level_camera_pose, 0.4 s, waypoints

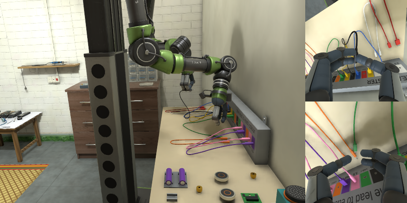R 254 364 906, 1 100 0, 50 -1 86, 19, tips 0 -18 130, 12 17 130, -12 18 130. L 171 285 1173, 2 99 -11, 53 8 84, 0, tips 0 7 125, 12 -9 130, -12 -10 131. Base. Camera 1225, -1 27 96, 100 5 0
R564591477501600500550499586019t500500500i500500500m500500500 L543571543502599489553508584000t500500500i500500500m500500500 B500500500

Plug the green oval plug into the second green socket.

R563592476500600499553501585019t500499501m500501500 Lt500483488i500517487m500518488
